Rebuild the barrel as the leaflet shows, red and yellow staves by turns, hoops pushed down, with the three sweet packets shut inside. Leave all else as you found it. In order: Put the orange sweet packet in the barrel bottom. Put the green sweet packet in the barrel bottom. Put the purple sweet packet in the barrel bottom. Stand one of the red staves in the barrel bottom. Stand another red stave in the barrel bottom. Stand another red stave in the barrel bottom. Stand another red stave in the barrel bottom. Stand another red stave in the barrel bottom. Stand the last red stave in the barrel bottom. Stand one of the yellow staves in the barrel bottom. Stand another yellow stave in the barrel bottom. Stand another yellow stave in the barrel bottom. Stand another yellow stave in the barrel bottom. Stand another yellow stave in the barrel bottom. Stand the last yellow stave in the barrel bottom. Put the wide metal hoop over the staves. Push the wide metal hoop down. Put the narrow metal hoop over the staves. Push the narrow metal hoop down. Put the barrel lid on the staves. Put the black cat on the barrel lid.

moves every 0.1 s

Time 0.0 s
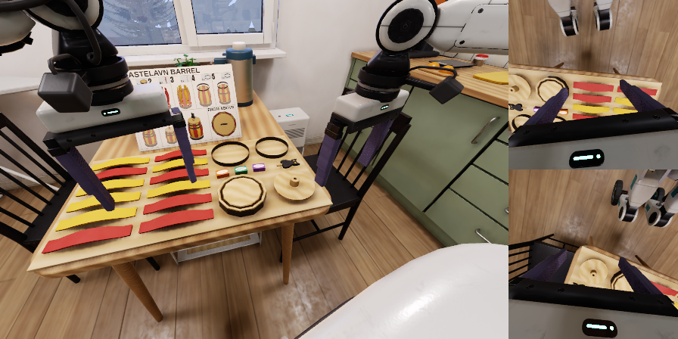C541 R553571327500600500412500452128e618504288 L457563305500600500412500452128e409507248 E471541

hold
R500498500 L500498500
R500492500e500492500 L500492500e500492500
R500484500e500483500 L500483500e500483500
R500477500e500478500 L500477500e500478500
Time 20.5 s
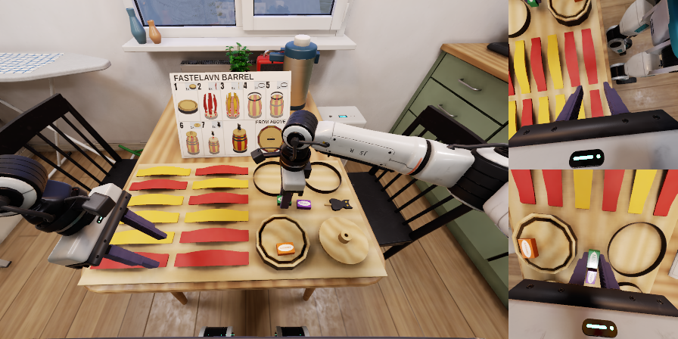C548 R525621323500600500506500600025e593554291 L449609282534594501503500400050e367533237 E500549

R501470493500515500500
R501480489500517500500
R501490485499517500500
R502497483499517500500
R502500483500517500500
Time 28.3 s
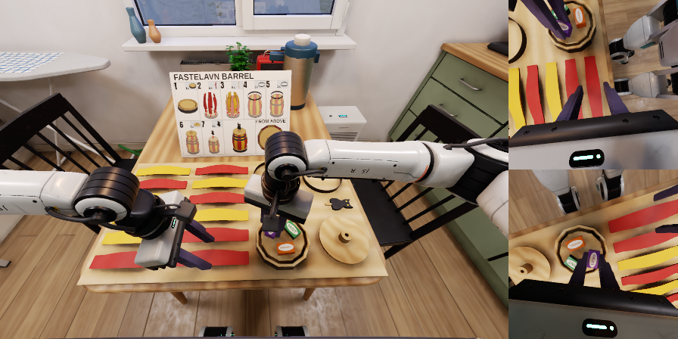C548 R514618298499600499408500540025e590551293 L476616284534594501503500400050e382534268 E500549

R499513499500500500500
R500504500
hold
hold
L500511500
L500522500
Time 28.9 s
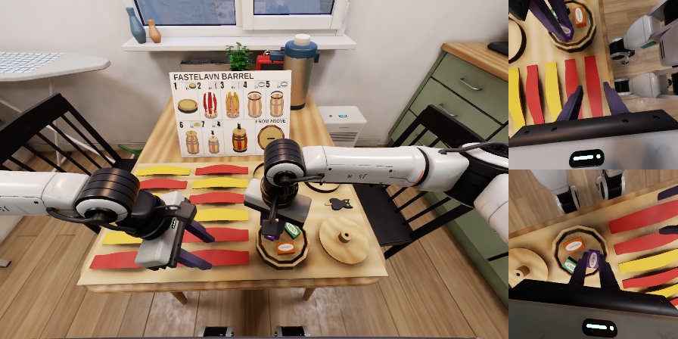C548 R514621298500600499408500540025e590553292 L476618284534594501503500400050e382535269 E500549

L500524500
L500521500
L500512500
hold
L500500500
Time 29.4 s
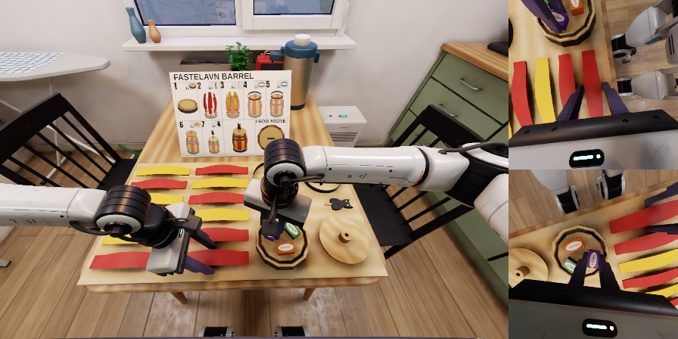C548 R514620298500600499408500540025e590553292 L476627284534594501503499400050e383540269 E500549

R500500500500499500511 L500500500501500500460
L500500500500500500460
L500500500500500500460
L500500500500500500462
R500498500 L500498500
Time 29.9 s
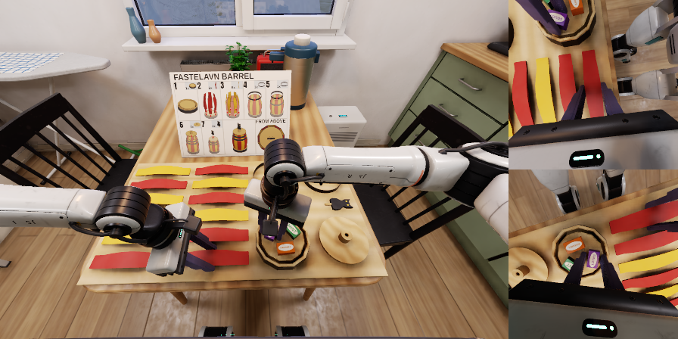C548 R514620298500600499408500539036e590553292 L476627284534594501503500400038e383540269 E500549

R500487500 L500486500
R499474500500500500494 L499474501500500498500e494486493
R496463501501500502500 L496468508499502494500e485482483
R491457503502499505500 L494468515498504488500
R485456506503498509500 L493474519498505485500
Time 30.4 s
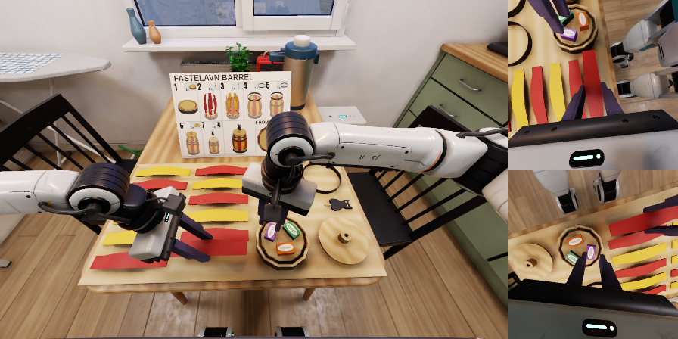C548 R512606299496600501408495538030e590546294 L474615287543590498500498400038e377535262 E500549

R479458508504497513500 L492479521499504483500
R476459509505496515500 L492482521499504483500
R474459509505496515500 L492482521498505483500
R474460509505496515500 L491482521498505483500
R474460509505496516500 L491481520499505483500
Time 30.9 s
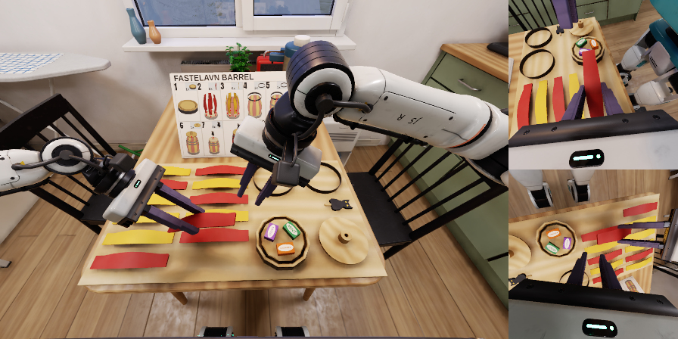C548 R499582304469595509410467530030e592540294 L470604299569572491491497401038e372537252 E500549

R475460509505496516500 L491481520499505483500
R475464509505496515500 L491481520498505483500
R474478508505496515500 L491481520498505483500
R474493507505497515500 L491481520499504484500
R479505506504498513500 L493484517499504487500
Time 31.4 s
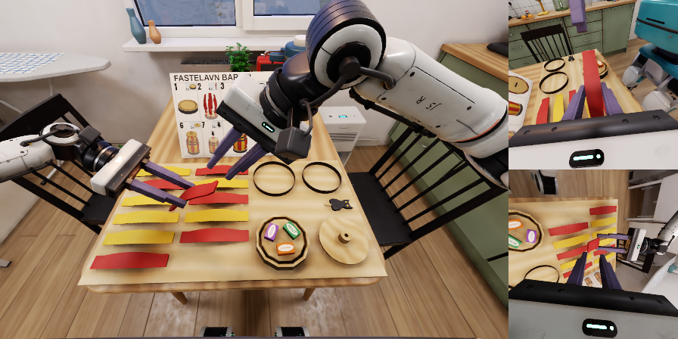C548 R485568308442580514422440519030e593543293 L464593310587546482481499402038e375542256 E500549

R484510504503498510500 L494488512499503490500
R492507502 L497494506500501494500
R498502500
hold
R500501500 L500500500
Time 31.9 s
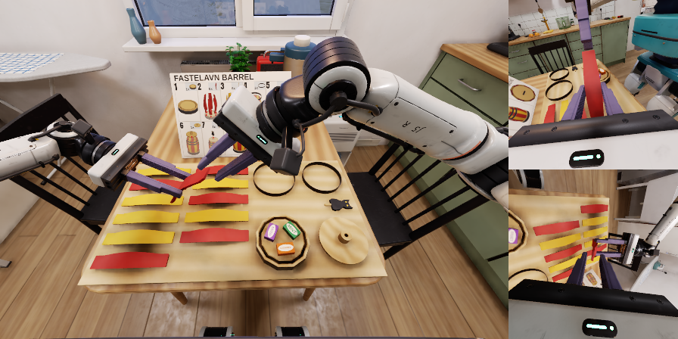C548 R481570309435575515427433516030e594548292 L463589313591537480478501402038e376544259 E500549

hold
hold
R494506501
R489512502500499500500
R487514503
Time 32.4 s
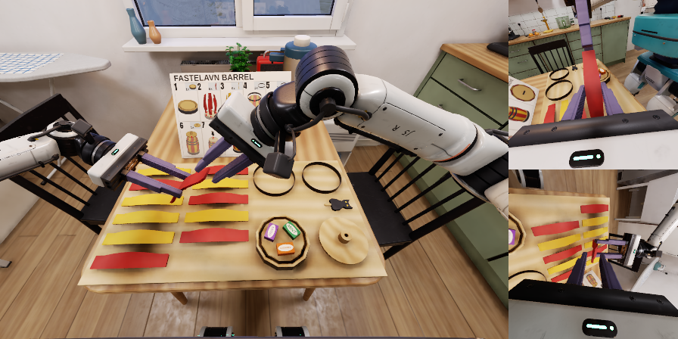C548 R478573309435575514427433516030e592549292 L462589313591537480478500402038e376544259 E500549

R489511503
R494507501501500500500
hold
hold
R500499501500500500470
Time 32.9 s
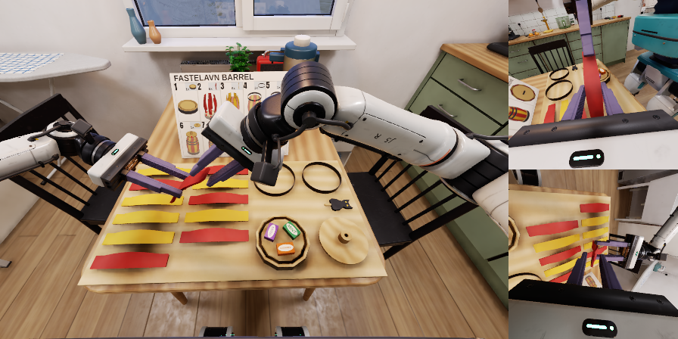C548 R475576310435575515427433515030e589551293 L462589313591537480478500402038e376544259 E500549

hold
R500500500
hold
hold
hold
L500500500500500500520
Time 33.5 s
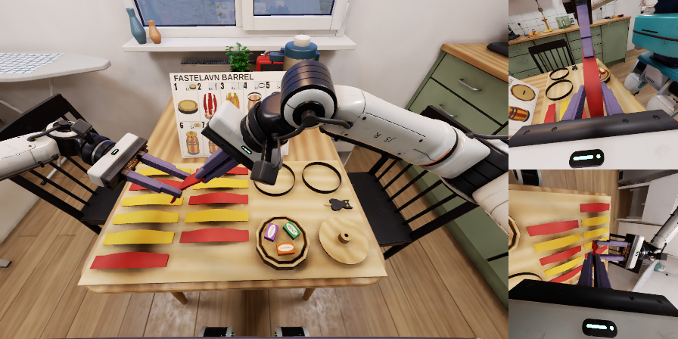C548 R475576310435575515427434515005e589551293 L462589313591537480478501402038e376544259 E500549

hold
hold
hold
R501500500 L499499500
R505503499499500496500 L490497501500500502500
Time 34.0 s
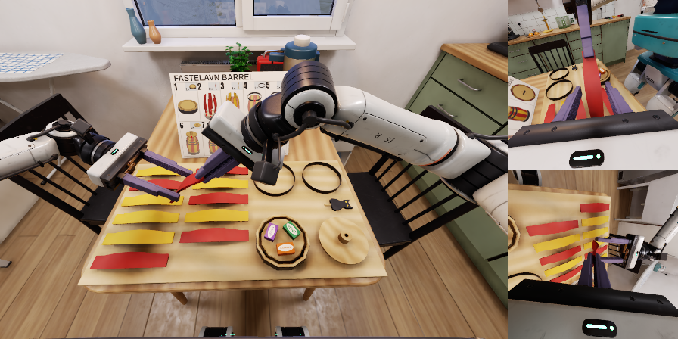C548 R475576310436575515426434515005e589551293 L462589313590538480478500402058e376544259 E500549

R510505498497501491500 L482495501500499505500
R515505497496503487500 L485499497501497510500
R519503498495505484500 L492504492501496514500
R521500498495506484500 L498508489501496516500
R522498498495506484500 L501511489501496516493
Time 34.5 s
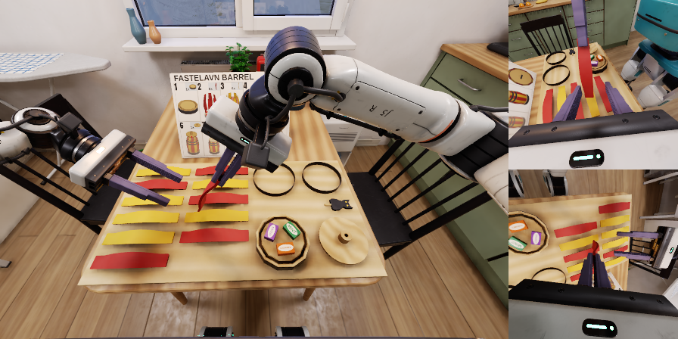C548 R485578309459590512414457526005e585542296 L457591310580558486485498401058e373539253 E500549

R521497498495507484500 L506514490502496516500e496490493
R521496498495508484500 L510518490502495516500e499491499
R521496496494507485500 L515522489501495516500e501493504
R521496495493507485500 L518525489501496516500
R522496495494507486500e490477501 L520526490502496516500
